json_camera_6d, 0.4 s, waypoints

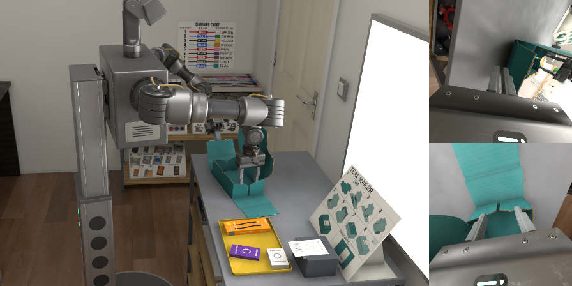R 138 151 1904, -5 90 43, -93 12 -36, 59. L 22 7 2205, 23 93 -28, 30 -35 -89, 7. Base. Camera 1821, 5 -90 -43
{"right": {"position": [0.138, 0.151, 1.904], "rotation": [0.374, 0.416, -0.829, -0.926, 0.121, -0.357], "gripper": 0.059}, "left": {"position": [0.022, 0.007, 2.205], "rotation": [0.926, -0.119, 0.359, 0.301, -0.345, -0.889], "gripper": 0.007}, "base": [0.000, 0.000, 0.000]}

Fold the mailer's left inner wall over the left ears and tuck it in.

{"right": {"position": [0.140, 0.161, 1.909], "rotation": [0.374, 0.415, -0.829, -0.926, 0.115, -0.360], "gripper": 0.060}, "left": {"position": [0.041, -0.010, 2.155], "rotation": [0.923, -0.130, 0.363, 0.302, -0.345, -0.889], "gripper": 0.020}, "base": [0.000, 0.000, 0.000]}
